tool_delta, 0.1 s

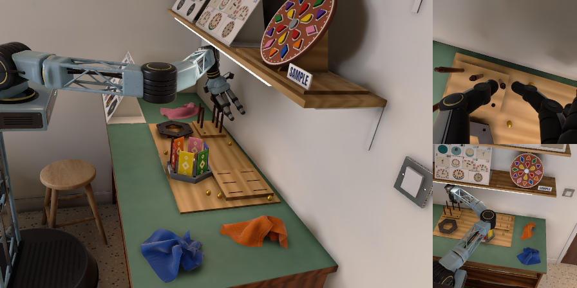R 102 601 1576, 35 93 11, 52 -9 -85, 23, tips 0 -24 176, 30 125 157, 0 22 178, -30 122 159. Base. Camera 748, 5 45 89, 99 -12 0

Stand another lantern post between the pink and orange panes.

R494498513500500500492t500504500i500499501m500495500r500503498 B500500500
